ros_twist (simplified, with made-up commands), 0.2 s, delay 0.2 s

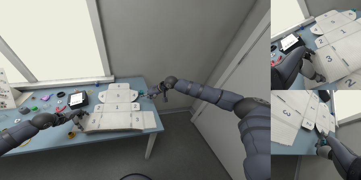R 595 -195 60, 24 -23 -94, 43 90 -12, 0, tips 30 83 87, 27 144 97, 5 41 64, -10 37 59, -21 38 55. L 485 286 15, -1 -31 -95, -100 6 -1, 64, tips 17 8 124, 15 -98 126, 6 -43 74, -10 -41 66, -22 -40 59. Base. Camera 130 -11 552, 76 -8 -65, -10 -99 0

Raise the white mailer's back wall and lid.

right_twist: {linear: {x: -0.041, y: 0.034, z: -0.027}, angular: {x: -0.26, y: -0.40, z: -0.51}}
right_gripper: {position: 0.000}
right_thumb: {thumb_x: 0.000, thumb_y: 0.000, thumb_z: 0.000}
right_index: {index_x: 0.000, index_y: 0.000, index_z: 0.000}
right_middle: {middle_x: 0.000, middle_y: 0.000, middle_z: 0.000}
right_ring: {ring_x: 0.000, ring_y: 0.000, ring_z: 0.000}
right_little: {little_x: 0.000, little_y: 0.000, little_z: 0.000}
left_twist: {linear: {x: 0.000, y: 0.000, z: 0.000}, angular: {x: 0.00, y: 0.00, z: 0.00}}
left_gripper: {position: 0.049}
left_thumb: {thumb_x: -0.003, thumb_y: -0.006, thumb_z: 0.000}
left_index: {index_x: 0.000, index_y: 0.000, index_z: 0.000}
left_middle: {middle_x: 0.000, middle_y: 0.000, middle_z: 0.000}
left_ring: {ring_x: 0.000, ring_y: 0.000, ring_z: 0.000}
left_little: {little_x: 0.000, little_y: 0.000, little_z: 0.000}
cmd_vel: {linear: {x: 0.000, y: 0.000}, angular: {z: 0.00}}
